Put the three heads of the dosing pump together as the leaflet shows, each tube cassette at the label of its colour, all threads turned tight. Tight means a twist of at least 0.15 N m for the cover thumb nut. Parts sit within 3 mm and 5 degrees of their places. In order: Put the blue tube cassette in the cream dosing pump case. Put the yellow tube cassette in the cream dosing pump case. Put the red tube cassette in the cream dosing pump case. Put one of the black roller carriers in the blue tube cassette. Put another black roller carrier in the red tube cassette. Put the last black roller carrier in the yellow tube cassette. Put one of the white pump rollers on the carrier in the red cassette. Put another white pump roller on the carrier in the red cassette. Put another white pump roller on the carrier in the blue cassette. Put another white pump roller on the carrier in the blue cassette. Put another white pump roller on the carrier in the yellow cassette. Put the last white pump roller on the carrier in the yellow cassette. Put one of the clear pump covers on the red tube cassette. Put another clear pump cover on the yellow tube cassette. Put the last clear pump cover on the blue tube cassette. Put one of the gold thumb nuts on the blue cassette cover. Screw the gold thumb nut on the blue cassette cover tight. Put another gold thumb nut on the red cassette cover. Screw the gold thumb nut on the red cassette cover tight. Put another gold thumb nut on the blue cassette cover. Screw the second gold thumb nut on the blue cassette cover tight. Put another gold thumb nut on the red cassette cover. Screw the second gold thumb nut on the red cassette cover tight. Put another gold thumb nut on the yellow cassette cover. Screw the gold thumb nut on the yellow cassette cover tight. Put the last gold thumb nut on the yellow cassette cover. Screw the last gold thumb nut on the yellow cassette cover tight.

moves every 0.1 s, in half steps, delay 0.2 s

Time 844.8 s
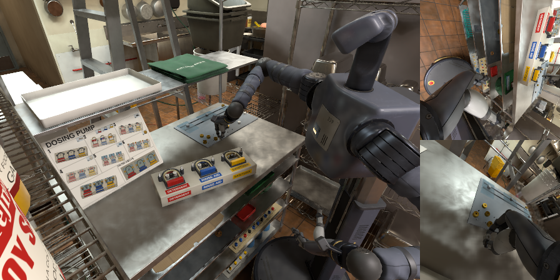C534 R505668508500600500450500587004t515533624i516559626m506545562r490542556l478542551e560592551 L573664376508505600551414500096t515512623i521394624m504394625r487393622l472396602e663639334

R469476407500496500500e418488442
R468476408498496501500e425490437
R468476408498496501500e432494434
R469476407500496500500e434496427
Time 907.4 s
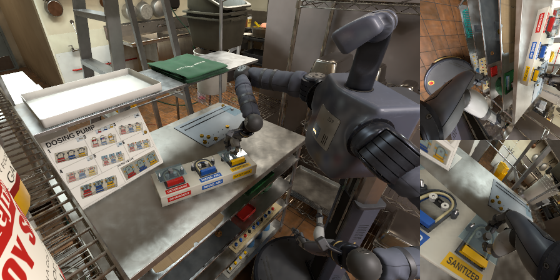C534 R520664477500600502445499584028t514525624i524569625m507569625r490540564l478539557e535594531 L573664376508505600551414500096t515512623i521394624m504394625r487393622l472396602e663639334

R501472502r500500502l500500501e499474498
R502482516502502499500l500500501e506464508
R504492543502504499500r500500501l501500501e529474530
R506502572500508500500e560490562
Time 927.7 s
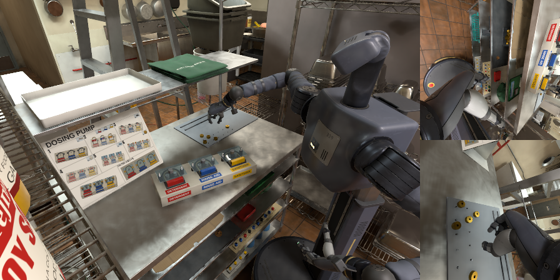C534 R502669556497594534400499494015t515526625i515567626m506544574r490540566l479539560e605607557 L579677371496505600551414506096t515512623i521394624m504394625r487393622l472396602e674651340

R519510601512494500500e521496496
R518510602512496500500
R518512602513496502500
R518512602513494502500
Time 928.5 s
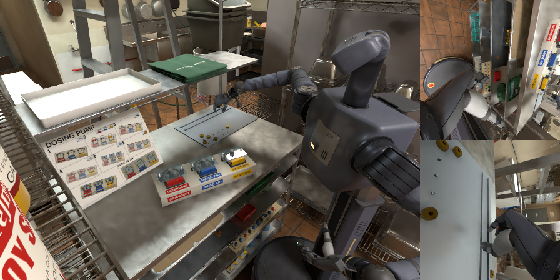C534 R511674604492586551401500486015t515525625i515568626m506544574r490540566l479539560e607605556 L579677371496505600551414506096t515512623i521394624m504394625r487393622l472396602e674651340

R519512603513494502500
R519510603510494501500
R518512602506494501500
R516510587503496501500
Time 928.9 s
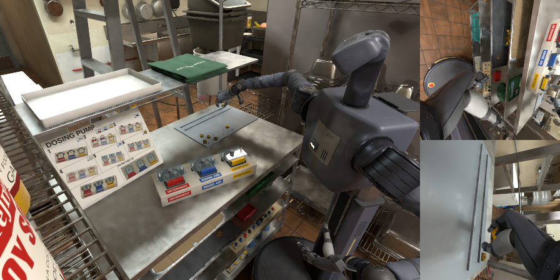C534 R515676627490582557402500482015t515525625i515568626m506544574r490540566l479539560e601611557 L579677371496505600551414506096t515512623i521394624m504394625r487393622l472396602e674651340

R510506566503496501500 L500500500
R508500540
R503496517
R502498503
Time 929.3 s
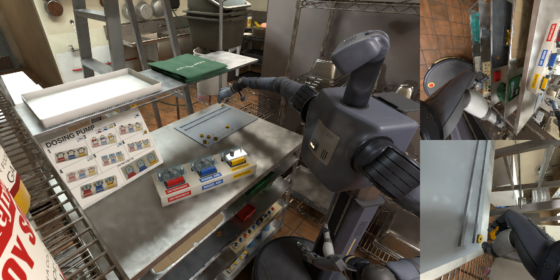C534 R517678639488581557402500479015t515525625i515568626m506544574r490540566l479539560e589618556 L579677371496505600551414506096t515512623i521394624m504394625r487393622l472396602e674651340

hold
hold
hold
hold
hold
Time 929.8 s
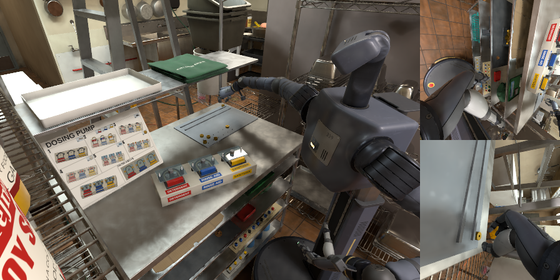C534 R517677640488581557402500480015t515525625i515568626m506544574r490540566l479539560e588618556 L579677371496505600551414506096t515512623i521394624m504394625r487393622l472396602e674651340

hold
R502506499506494501500
R502512499508488502500
R504514500508486502500
R502514499508486502500
R502520499506492501500e495528491
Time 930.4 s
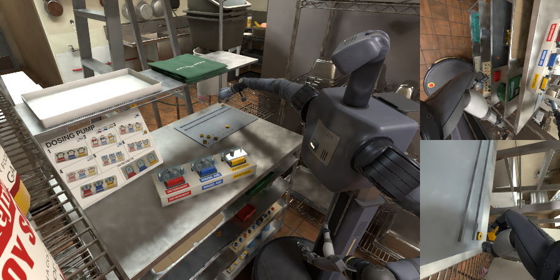C534 R517679640483578560404500473015t515525625i515568626m506544574r490540566l479539560e589621556 L579677371496505600551414506096t515512623i521394624m504394625r487393622l472396602e674651340

R500522500e489526493
R500518500e491518494
R499512498e495512496
hold
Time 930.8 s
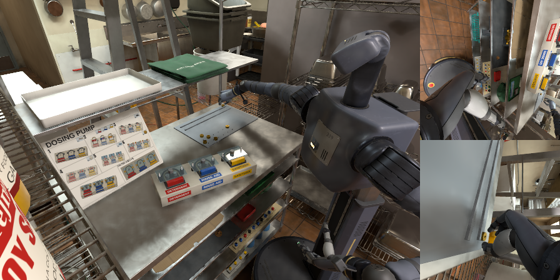C534 R517684640480576561405500469015t515525625i515568626m506544574r490540566l479539560e587626554 L579677371496505600551414506096t515512623i521394624m504394625r487393622l472396602e674651340

R502500499
hold
hold
hold
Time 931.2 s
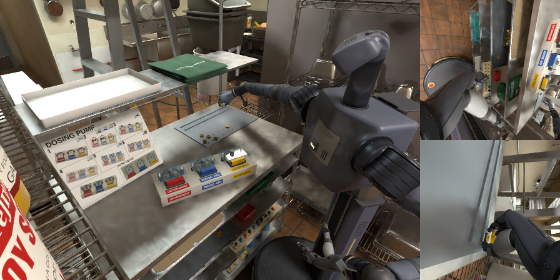C534 R517684639480576561405500469015t515525625i515568626m506544574r490540566l479539560e587627554 L579677371496505600551414506096t515512623i521394624m504394625r487393622l472396602e674651340

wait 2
Rt500507500i500494500
hold
Rt500507500i500493500
Rt500502499i500497499
Rt501506498i501493498m500500499r500500499l500500499
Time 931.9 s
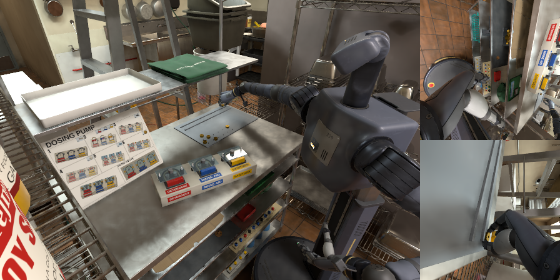C534 R517684639480576561405500469008t515530625i515564626m506544574r490540566l479539560e587627554 L579677371496505600551414506096t515512623i521394624m504394625r487393622l472396602e674651340

Rt501510497i502489497m500500497r500500497l500500497
R500490500t501508498i501493498l501500497
R500474500t501505499i501496499m500500497r500500497
R496470486m500500497r500500497l500501498
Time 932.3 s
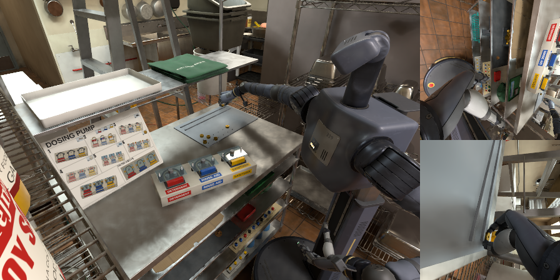C534 R517683640480577561405500469007t515530624i515562626m506544572r490540564l479539557e588627554 L579677371496505600551414506096t515512623i521394624m504394625r487393622l472396602e674651340

R490480461500502500500t500505499m500500497
R486488438r500501498e568486500
R482488417500504500500
R478488403500504500500
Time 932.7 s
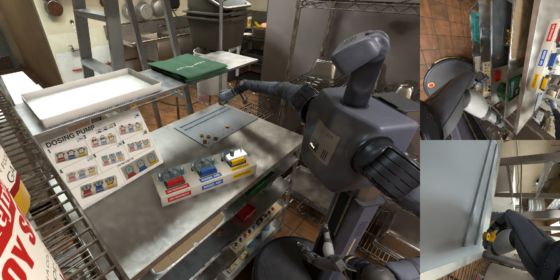C534 R515679630481576562404500471008t515530625i516563626m506544569r490541561l478540555e598623555 L579677371496505600551414506096t515512623i521394624m504394625r487393622l472396602e674651340

R478490403500502500500
R481492411500502500500t500506498i500494498m500500499l500500499e519440505
R479494412498504501500t500507498i500493498m500500498r500500499e513460502
R480494414t501508498i501492498m500500497r500501498l500501498e515498498
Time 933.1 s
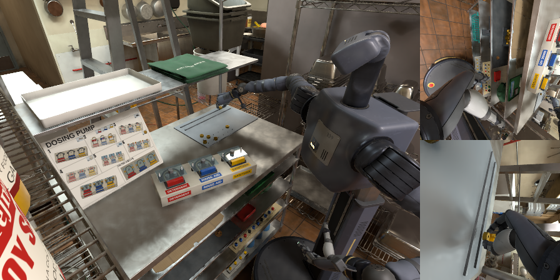C534 R510676610483576563404501473007t515530624i515562626m506544568r490541560l478540555e607610556 L579677371496505600551414506096t515512623i521394624m504394625r487393622l472396602e674651340

R482492413497504499500t500507499i501493498e524528493
R477488406t500504499i501495498m500500499e518540491
R476488400500504500500m500500501l501500500
R476488395500506500500t500505499r500499501l501499501
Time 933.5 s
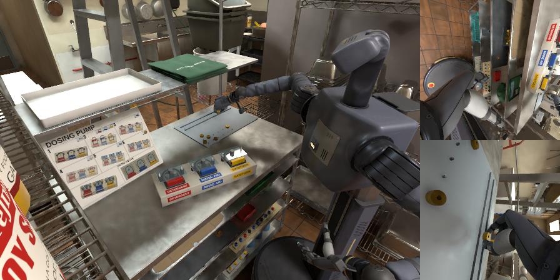C534 R506674589484577562403500475008t515530625i515562625m507544566r490542559l478541553e612614555 L579677371496505600551414506096t515512623i521394624m504394625r487393622l472396602e674651340

R476488395500506500500t500507499i500494499
R474488396500504500500t501508498e475522501
R474488396500504500500i501492498m500500499r499501499l500501499
R477488397500504500500t500508498i501490497m500501498r499501498e449482512
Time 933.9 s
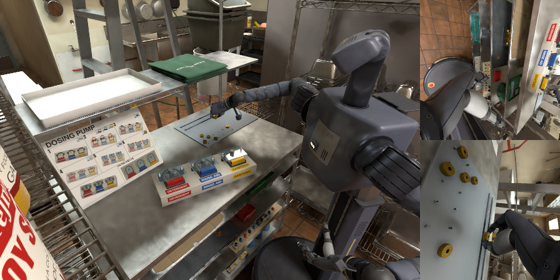C534 R501672569486576563402500479007t515531625i515563626m507544567r490541560l479540554e609620554 L579677371496505600551414506096t515512623i521394624m504394625r487393622l472396602e674651340

R477488397500504500500t500508498i502489497l500501498e432450518
R476490395m500501498r500501498e413440516
R475488394499504498500m500500498r500501498l500501498e400442510
R475488394e389452498
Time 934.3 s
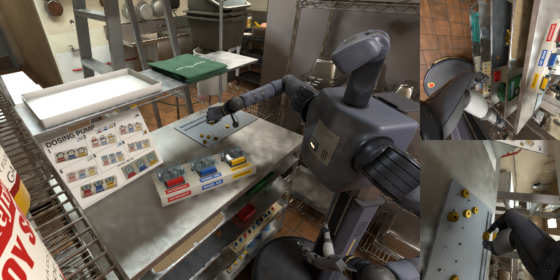C534 R496669547488576564402500481007t515531624i516562626m507545565r490542558l478541552e594612557 L579677371496505600551414506096t515512623i521394624m504394625r487393622l472396602e674651340

R475490394499504498500
R476490395500506500500
R476488395
R476488395500504500500
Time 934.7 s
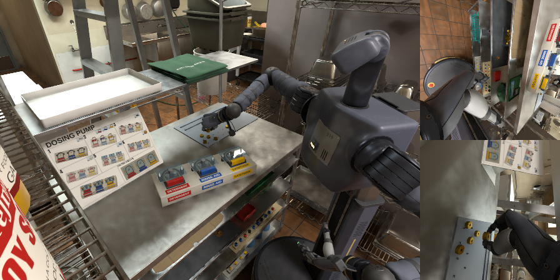C534 R490667521490576564401500485007t515531624i516562626m507545563r490543556l478542551e569603554 L579677371496505600551414506096t515512623i521394624m504394625r487393622l472396602e674651340

R476488395500504500500
R476488395499504498500t500508498i501491498e390478431
R476488395499504498500t500507498i501492498e396476423
R476486395500504500500t500506499i501493498e404486413
